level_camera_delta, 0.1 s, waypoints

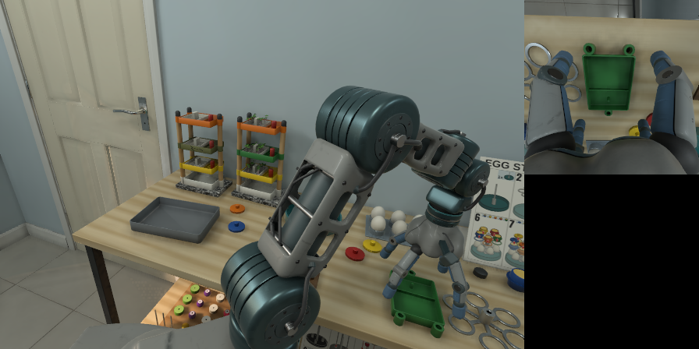R 371 461 469, -1 100 0, -44 0 90, 160, tips 0 -92 158, 92 0 158, 0 92 158, -92 0 158. Base. Camera 529, 2 42 91, 100 -4 0

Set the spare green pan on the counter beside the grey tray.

R505508499500501499500m500500500r500500500
